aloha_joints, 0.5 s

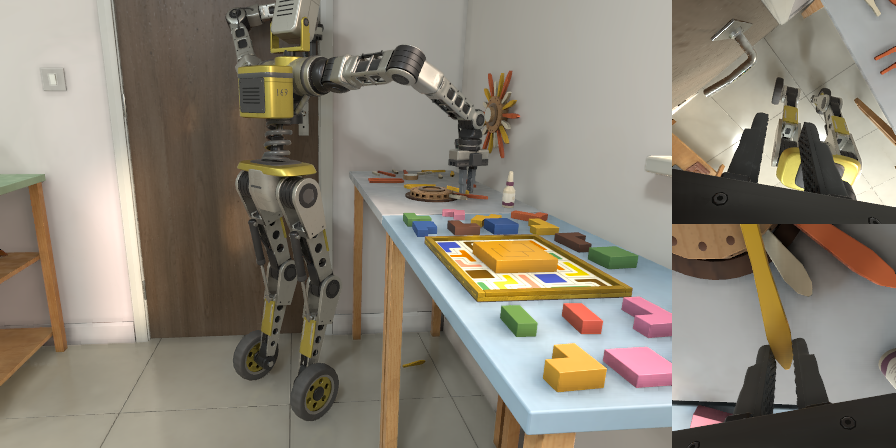R joints 70 104 -100 94 -87 60 -76, 242 -583 880, 0 0 -100, 91 -42 0, 16. L joints -13 139 50 103 -36 100 -134, 320 210 1300, 0 0 -100, 0 -100 0, 28. Torso joints 464. Base. Camera -1053 -1295 1145, 69 68 -26, 70 -71 0
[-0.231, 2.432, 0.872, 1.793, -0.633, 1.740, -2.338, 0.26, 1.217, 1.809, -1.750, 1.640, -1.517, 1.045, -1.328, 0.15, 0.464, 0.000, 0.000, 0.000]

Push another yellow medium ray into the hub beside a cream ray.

[-0.230, 2.431, 0.872, 1.794, -0.634, 1.740, -2.338, 0.26, 1.192, 1.789, -1.827, 1.569, -1.471, 0.947, -1.512, 0.08, 0.465, 0.000, 0.000, 0.000]
